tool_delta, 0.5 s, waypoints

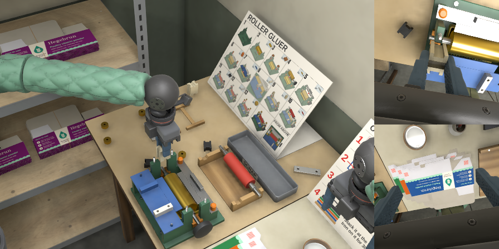R 335 800 475, 0 100 0, 49 0 -87, 110. L -53 948 805, 0 100 0, 49 0 -87, 24. Base. Camera 1103, 1 73 69, 100 -1 0

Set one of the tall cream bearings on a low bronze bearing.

R500500500500500500500 L499499534500500500476
